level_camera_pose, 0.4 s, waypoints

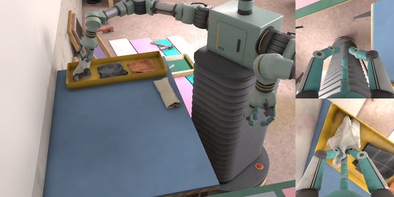R -395 860 1461, -32 95 -5, 93 33 17, 2, tips 0 -13 146, 6 2 147, -8 2 148. L 360 770 811, 0 100 0, -91 0 -42, 27, tips 0 21 146, 18 -11 147, -19 -11 147. Base. Camera 961, -3 62 78, 100 5 0
R401715615468595495593533517002t500500500i500500500m500500500 L590692453500600500409500458027t500500500i500500500m500500500 B500500500

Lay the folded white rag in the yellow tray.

R408716616467594495593534517010t500515492i477488483m524488483
